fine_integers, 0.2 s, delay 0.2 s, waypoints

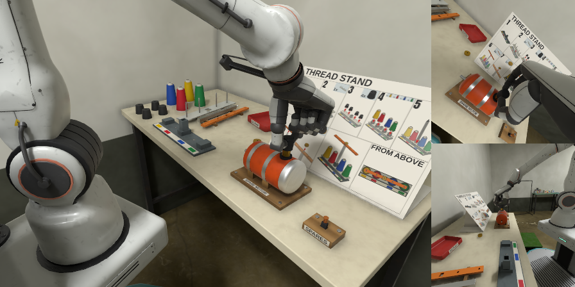R 441 -280 136, 0 -1 -100, 98 -22 0, 10, tips 25 44 154, 25 87 157, 9 64 89, -15 61 80, -31 59 73. Base. Camera -114 -430 431, 75 48 -46, 54 -84 -1
44067,-27999,13623,24462,19541,-142,1022,2489,4409,15424,2482,8719,15732,941,6404,8873,-1452,6051,7981,-3131,5907,7255,0,0,0

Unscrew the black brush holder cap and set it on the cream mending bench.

44056,-27947,13666,18719,25176,-9,0,2455,5059,15210,2645,7751,15341,944,6407,8863,-1484,6092,7966,-3026,5907,7296,-41,11,0
